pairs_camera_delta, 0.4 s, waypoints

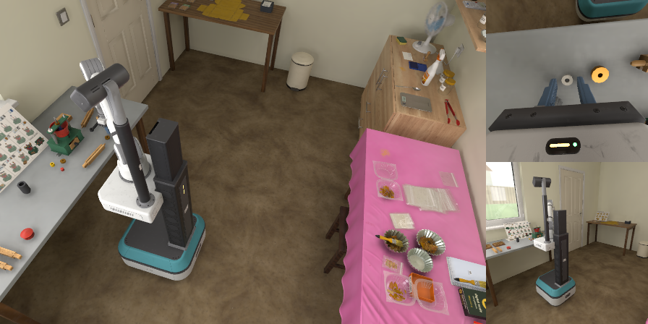R -839 -206 1944, -7 64 77, -27 73 -63, 36. Base. Camera 1441, 7 -64 -77

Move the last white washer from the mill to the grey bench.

position x=-35 y=-67 z=-134 rotation rx=+0.1 ry=+0.1 rz=+0.0 | base forward=+0 left=+0 turn_left=+0.0
